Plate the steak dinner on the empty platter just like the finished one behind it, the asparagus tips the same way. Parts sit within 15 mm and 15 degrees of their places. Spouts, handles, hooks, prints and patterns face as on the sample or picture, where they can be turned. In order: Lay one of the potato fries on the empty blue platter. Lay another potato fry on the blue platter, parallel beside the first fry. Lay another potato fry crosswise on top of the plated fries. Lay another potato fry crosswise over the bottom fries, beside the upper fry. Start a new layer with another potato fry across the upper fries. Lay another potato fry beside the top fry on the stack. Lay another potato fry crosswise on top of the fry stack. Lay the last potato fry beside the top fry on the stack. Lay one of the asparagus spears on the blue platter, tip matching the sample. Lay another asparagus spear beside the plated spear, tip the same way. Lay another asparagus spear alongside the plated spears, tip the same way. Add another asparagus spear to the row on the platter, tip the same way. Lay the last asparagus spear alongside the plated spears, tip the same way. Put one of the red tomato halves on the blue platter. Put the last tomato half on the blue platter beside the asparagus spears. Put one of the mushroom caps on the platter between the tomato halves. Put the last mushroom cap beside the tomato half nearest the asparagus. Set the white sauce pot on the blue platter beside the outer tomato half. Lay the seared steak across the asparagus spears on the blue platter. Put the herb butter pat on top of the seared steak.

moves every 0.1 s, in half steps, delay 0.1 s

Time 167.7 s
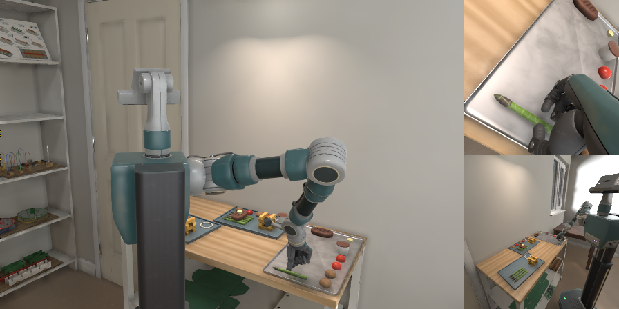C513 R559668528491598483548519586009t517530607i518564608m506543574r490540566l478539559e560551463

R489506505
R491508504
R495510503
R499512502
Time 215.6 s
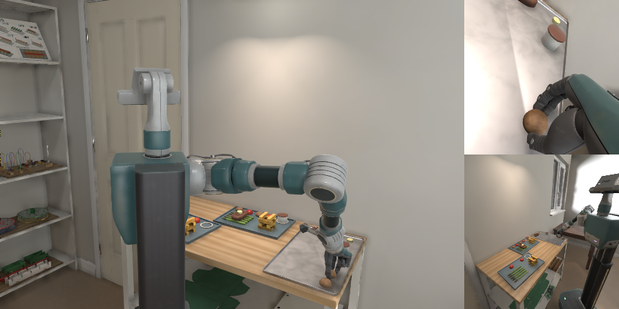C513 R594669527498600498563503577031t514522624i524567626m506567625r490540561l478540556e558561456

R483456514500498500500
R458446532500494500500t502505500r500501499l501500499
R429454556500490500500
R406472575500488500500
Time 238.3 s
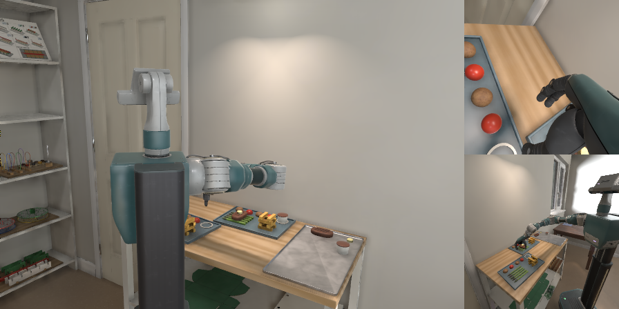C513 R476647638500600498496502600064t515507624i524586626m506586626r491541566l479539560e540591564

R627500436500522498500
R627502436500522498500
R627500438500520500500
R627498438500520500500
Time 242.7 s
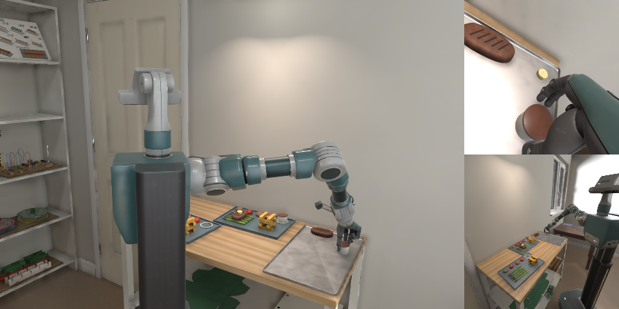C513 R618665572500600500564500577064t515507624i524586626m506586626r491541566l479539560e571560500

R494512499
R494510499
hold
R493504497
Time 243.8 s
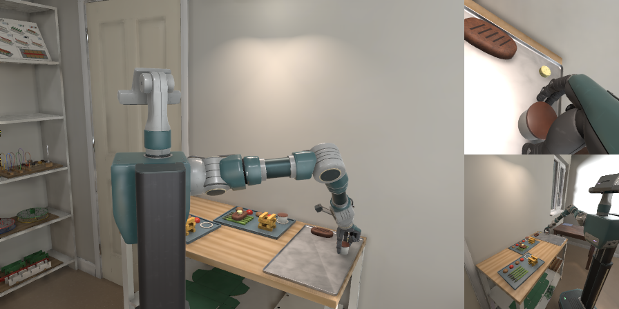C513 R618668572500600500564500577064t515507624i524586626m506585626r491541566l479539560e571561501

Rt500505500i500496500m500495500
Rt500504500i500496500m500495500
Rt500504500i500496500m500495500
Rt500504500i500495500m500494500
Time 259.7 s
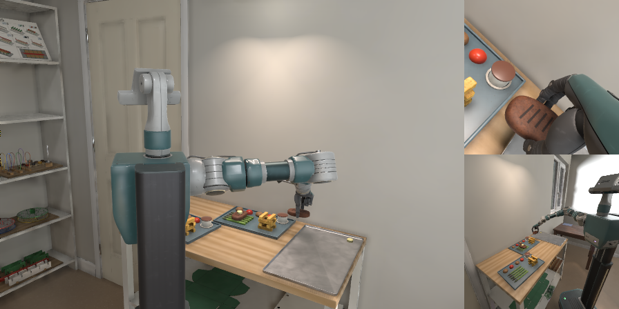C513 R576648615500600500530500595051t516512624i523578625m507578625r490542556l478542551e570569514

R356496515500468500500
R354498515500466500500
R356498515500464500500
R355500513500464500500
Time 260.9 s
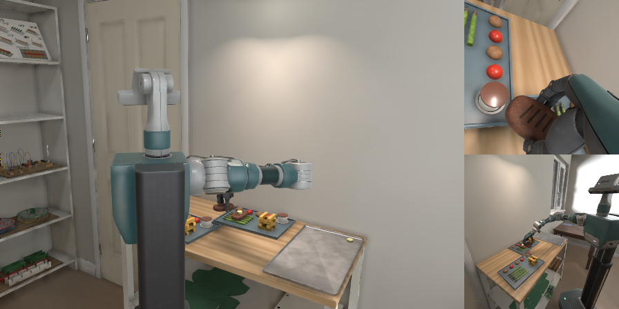C513 R491648626500600500458501591051t516512624i523578625m507578625r490542556l478542551e559584543

R358498514502466501500
R358498514502466500500
R358498516502468500500e413520578
R358498516500470500500e408516573
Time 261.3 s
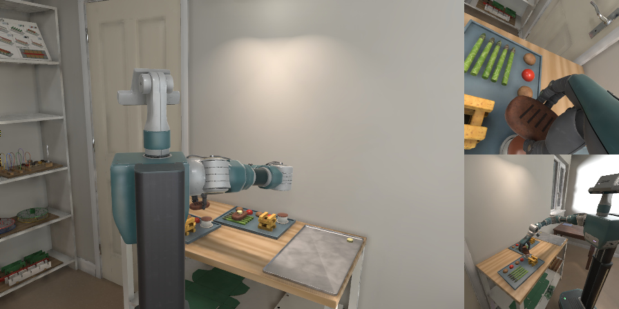C513 R462648630500600500438500578051t516512624i523578625m507578625r490542556l478542551e546590559

R358506516500474500500e400520566
R360518514500476500500e393522560
R374536513502478501500
R394552512502482501500
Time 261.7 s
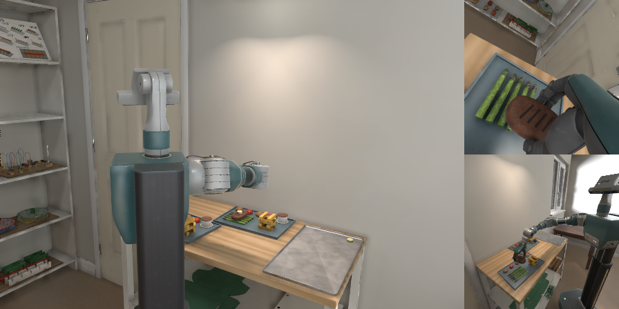C513 R434651634500600499424501566051t516512624i523578625m507578625r490542556l478542551e525594573

R430562506502486500500
R464558502502492500500
R490538500502496501500t499509500r500501500
R500518498
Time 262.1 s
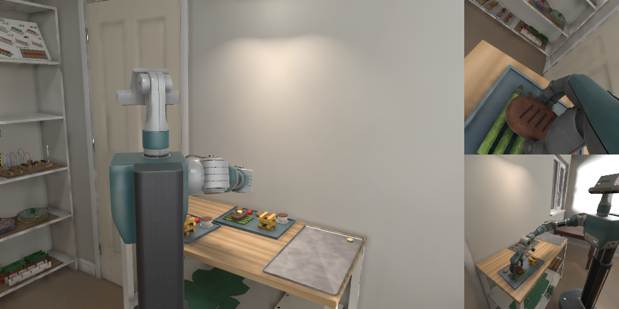C513 R421662635501600500419501558051t516512624i523578625m507578625r490542556l478542551e511600577

hold
hold
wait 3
R503498497
hold
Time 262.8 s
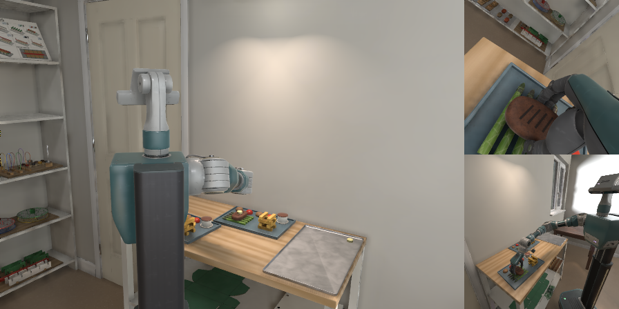C513 R422664635500600500419500558051t515512625i523578625m507578625r490543556l478542551e510602577

hold
hold
R497500497500500498500
R499502494t501509499
R498506492
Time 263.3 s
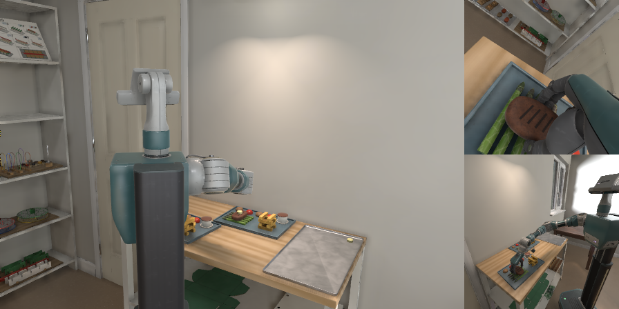C513 R422664635500600500419500558051t515512625i523578625m507578625r490543556l478542551e511602577

R499508494
R499510496
R498510499
R498512499
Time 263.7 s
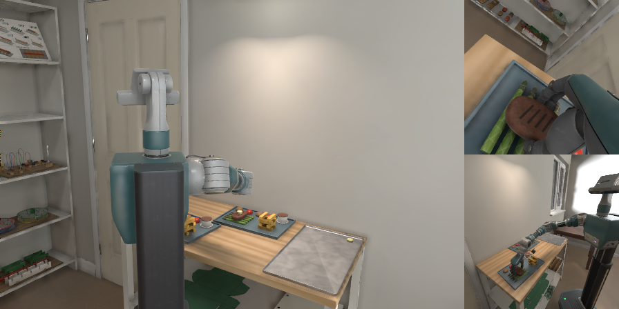C513 R422666635500600500419500558051t515512624i523578625m507578625r490543556l478542551e510602577

R498510500
R498508500
R500498498
hold
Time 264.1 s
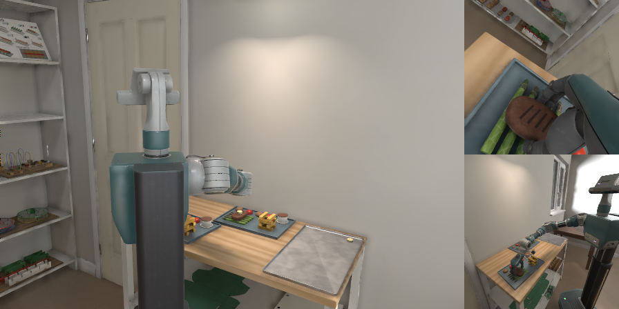C513 R422667635500600500419500558052t516512624i523578625m507578625r490543556l478542551e510603576

hold
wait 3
R498498499t500506500i500498500m500497500
R498496499t500501500i500499500m500499500
R498492499t500499500i500501500m500501500
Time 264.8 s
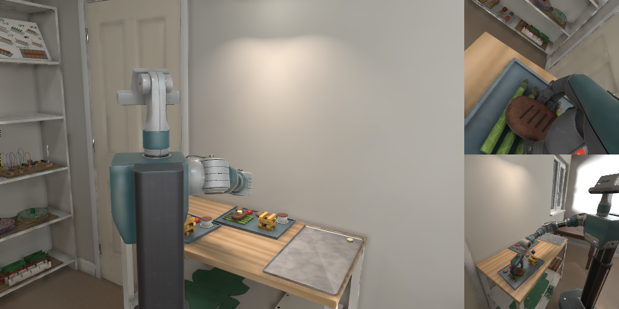C513 R422667635500600500419500558052t515511624i523578625m507578625r490543556l478542551e510603576

R500486498t500499500i500502500m500502500
R500476498t500498500i500503500m500502500
R501464496t500497500i500503500m500503500
R507450494500504500500i500505500m500506500r500499502l500499501
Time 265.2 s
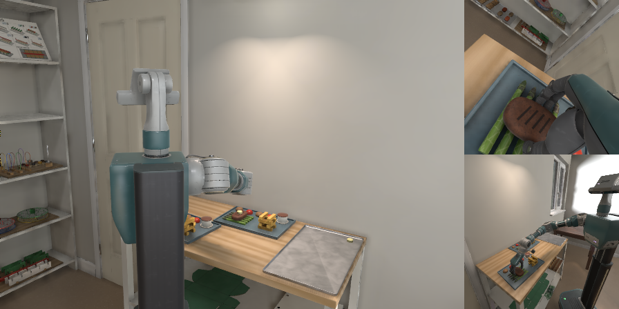C513 R422665635500600500419500558055t515510624i523580625m507579626r490543556l478542551e510602577

R521436493500508500500t500499500r500500504l501498505
R557436487500512500500t500501500r500499504l500498504
R594444478500518500500r500497504l501498504
R621460474500522500500r500497504l500499505e607472455
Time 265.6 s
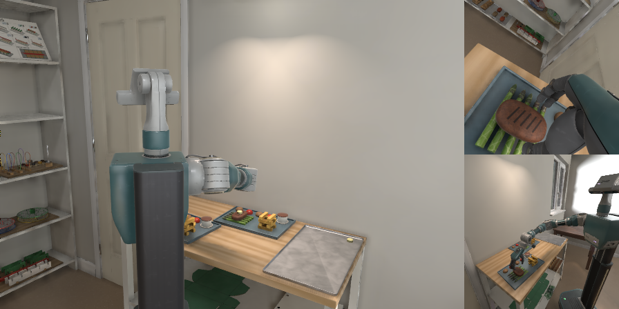C513 R427654634500600500422500562062t515508624i523584625m507585626r490543560l478540554e516597576

R631476472498526500500r500499504e606474445
R633492473498528500500r500501503e599476438
R633498473498530499500r500500502
R633500471500532498500r500500502
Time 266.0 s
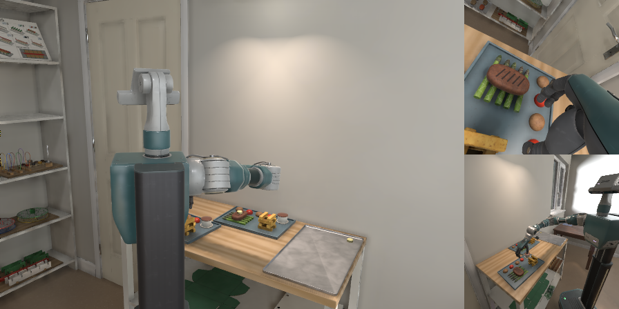C513 R453648630500600500434499575062t515508624i523584625m507585626r490540564l478539559e538592565

R635500471500534500500
R635500473500536500500
R635500473498536500500
R633500473498538500500
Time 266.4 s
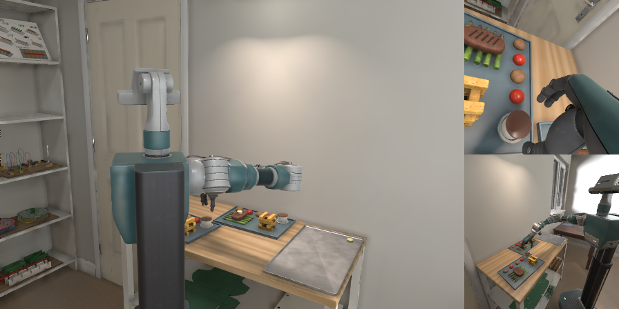C513 R480648625500600501453499588062t515509624i523584625m507585626r490540566l478539559e555587549

R631500474498538500500
R631500474500540498500
R630500474500540498500
R630500474500540500500
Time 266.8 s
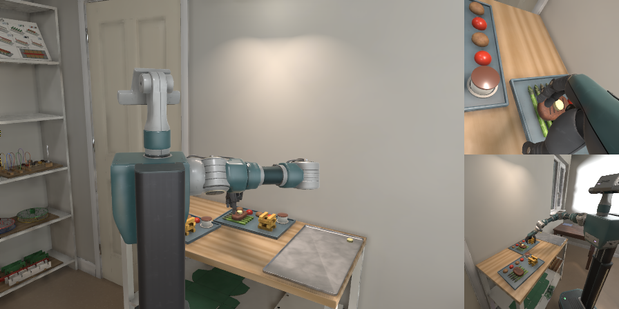C513 R507648620500600500478500597062t515509624i523585625m507585626r490540566l478539559e565580533

R630498474500538500500
R630500474500540500500
R628498475500540498500
R628500475500540500500e510478453
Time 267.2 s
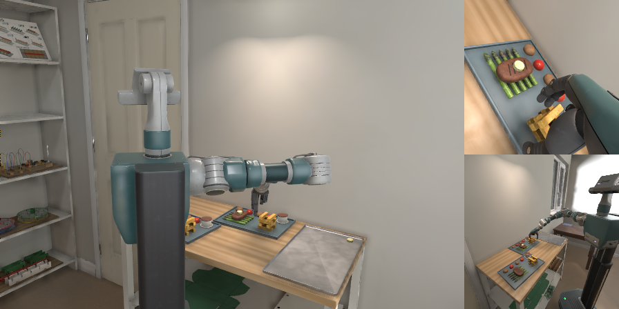C513 R534648615500600500505500600062t515509624i523585625m507585626r490540566l478539559e569572520

R632498476500540500500
R634498475500540500500
R633498473500538500500
R633500473500538500500
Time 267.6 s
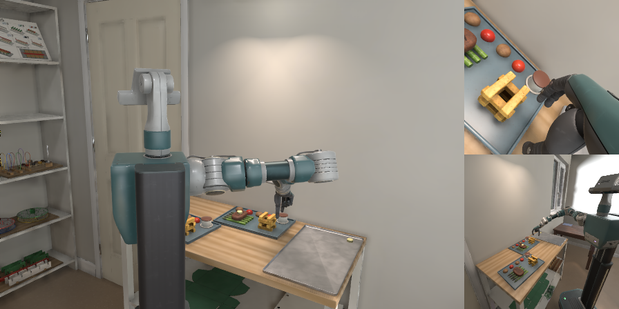C513 R560648610500600500532500595062t515509624i523585625m507585626r490540566l478539559e571567511

R635500473500538500500
R635498473500536498500
R636498475500534498500
R634500475500532498500
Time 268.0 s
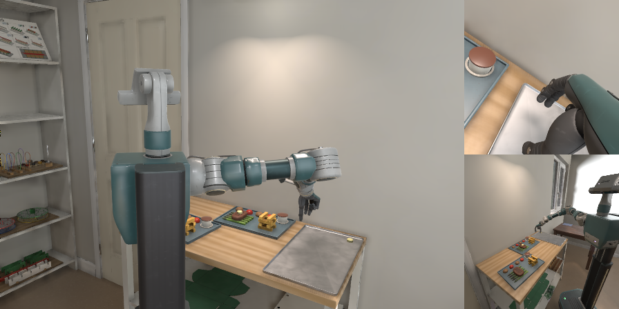C513 R588648605500600500555500583062t515509624i523585625m507585626r490540566l478539559e571564508

R634506475500530500500
R634516475500528500500
R630528474501526498500
R610548479501524498500
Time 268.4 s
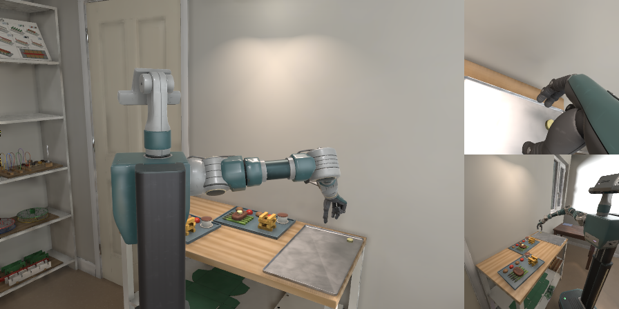C513 R615649600499600500572501570062t515509624i523585625m507585626r490540566l478539559e571566511

R586564482500520498500
R551564490500514498500
R521552495500508498500
R501530498
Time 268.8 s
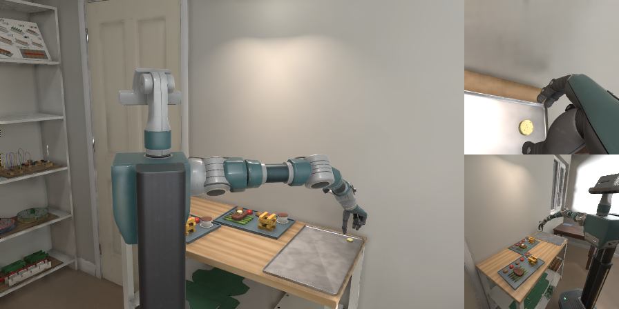C513 R634661596499600500581501559062t515509624i523585625m507585626r490540566l478539559e569574521

hold
hold
hold
hold
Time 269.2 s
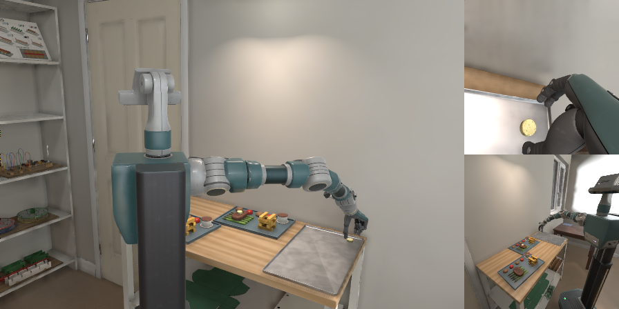C513 R635665596500600500581500558062t515509624i523585625m507585626r490540566l478539559e568577524

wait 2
R489496498
hold
R491496498
hold
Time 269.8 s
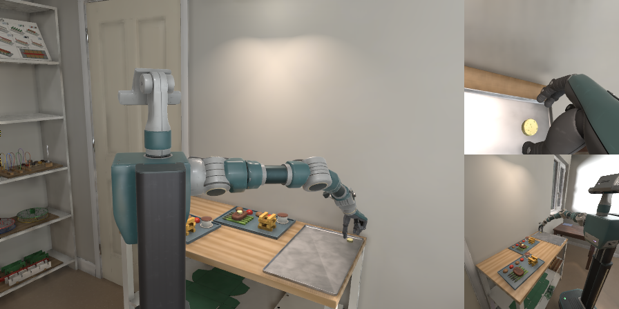C513 R634665597500600500581500558062t515509624i523585625m507585626r490540566l478539559e568577524

hold
R493498497t500504500i500496500m500496500
R493502496t500509500i500491500m500490500
R490506492t500512500i500488500m500488500
R490508492t500502500i500499500m500499500
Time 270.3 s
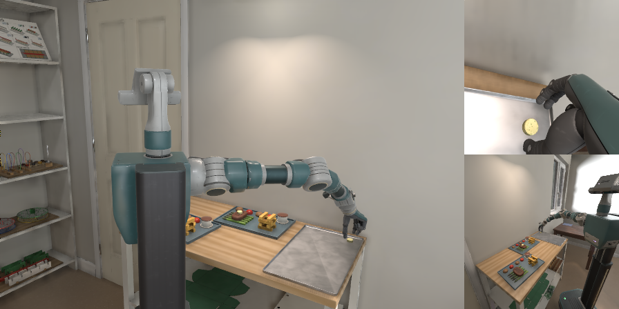C513 R634665597500600500581500558050t515514625i523579626m507579626r490540566l478539559e568577524

R493508496t500506499i500497499m500498499r500500498l501500499
R495508497t499501500i500497500m500497500r499500500l501500500
R495510497t500504500r500500501
R493510497t500501500i500500501m500499500r500500501
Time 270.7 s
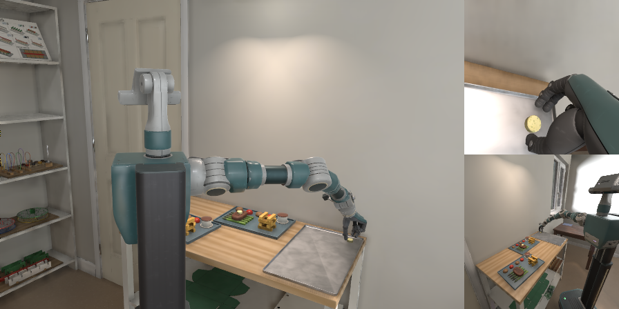C513 R633667596500600500581500558040t515519624i523574625m507574625r490540565l479539559e568577524

R493510497t500507499i500498499m500497499r500500499l500500499
R497508497t500501500i500499500m500499500r500500499l500500501
R499506496t500503500i500497500m500497500l500501500
R501506496t500498500i500500501m500500501r500500501l500500501
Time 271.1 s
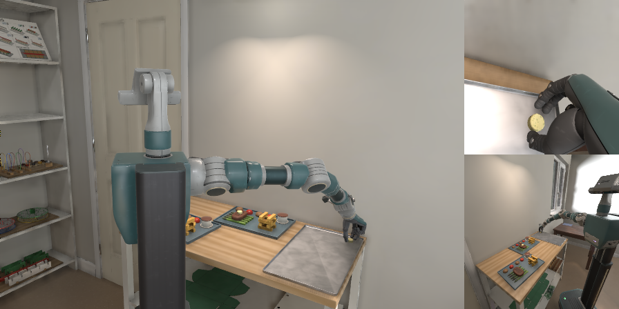C513 R633670596500600500581500558034t515523624i523572625m507572625r490540565l479539559e568579525

R499508496t500499500
R499508496i500501500m500501500
R491496498m500502500
R491496498m500503500
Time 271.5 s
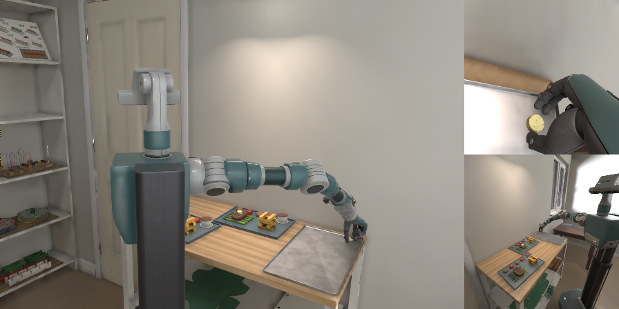C513 R634671596500600500581500558034t516522624i523571626m507570625r490540566l478539560e567580527

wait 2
Rm500500501
hold
Rt500504500i500494500m500496500
Rm500494500
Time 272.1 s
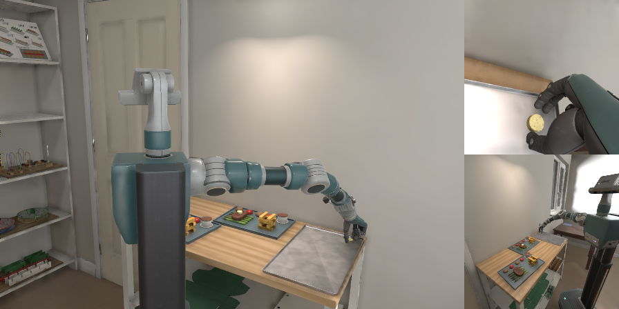C513 R634670596500600500581500558036t515522624i524572626m507573626r490540566l478539560e567580526

Ri500494500
Rt500503500i500494500m500495500
Rt500503501i500494500m500495500
Ri500494500m500495500
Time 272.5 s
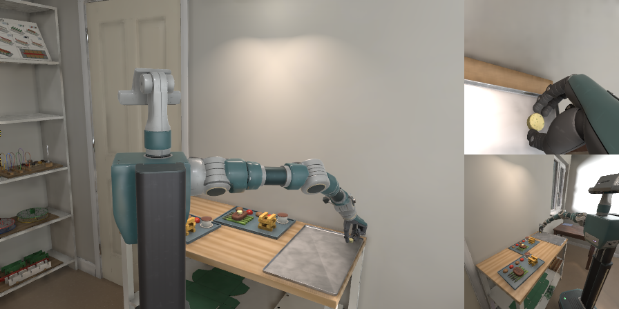C513 R634670596500600500581500558025t515526624i524565626m507567625r490540566l478539560e567580526

Rt500501500i500498500m500495500
Rt500499500m500495500
Rm500494500
Rt500505499i500496499m500499499
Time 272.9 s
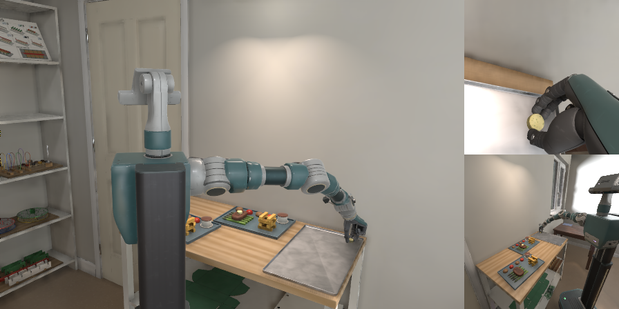C513 R634670596500600500581501558020t515526625i524562626m507561626r490540566l478539560e567579526

Rt500509498i500495499r500500498l500501498
Rm500500499r500500497l501500497
hold
Rm499497499r500500497l501500498
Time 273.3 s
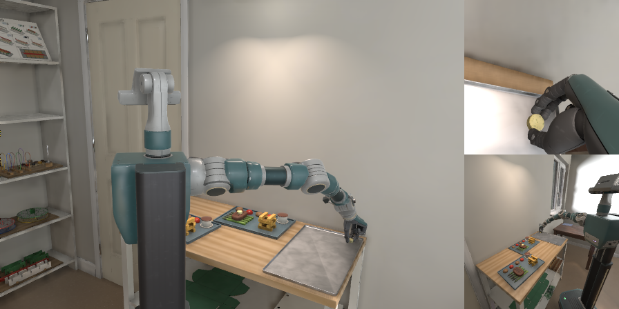C513 R634670596500600500581501558019t515527624i524560626m507561625r490540564l478539558e567580526

Rt501506499l500501498
R495496497
Rt502506499m500498499r500501498
R495494497
R493480497
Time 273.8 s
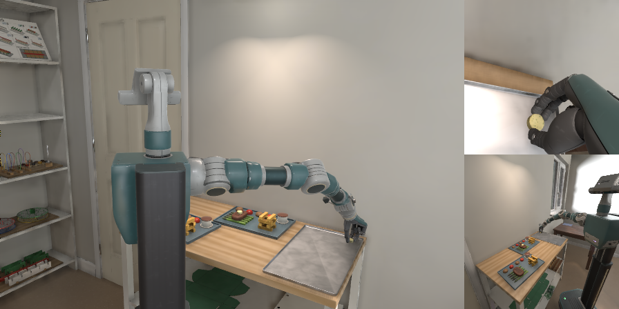C513 R634670596500600500581501558018t515527624i525560626m506560625r490540561l479540555e567579526

R489460496
R473432500502496500500
R451412503502492500500i498495498m500499500
R416414509500488500500
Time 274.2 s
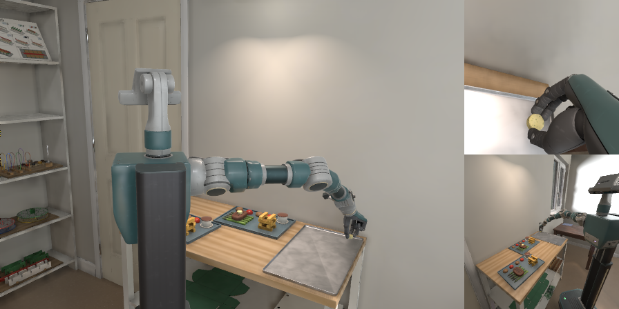C513 R633664596500600500581500559018t515527625i525560626m506560625r490541560l479540555e569575522

R386430514498484500500
R365452521498482500500
R359468522500480502500
R356484523500480502500
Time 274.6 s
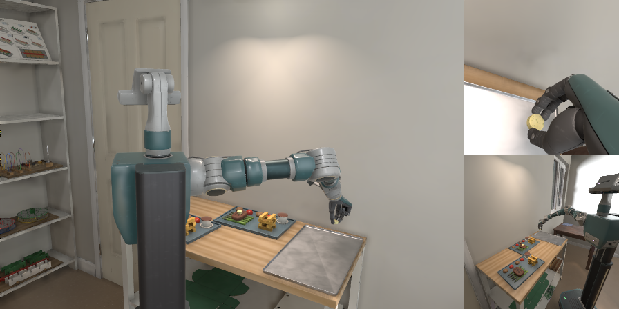C513 R613649599501600500575499566018t515527625i523560626m506560625r490541560l479540555e571565510

R357494523499478502500e501504496
R356500523499478502500
R356500525499476502500
R357502523498476500500
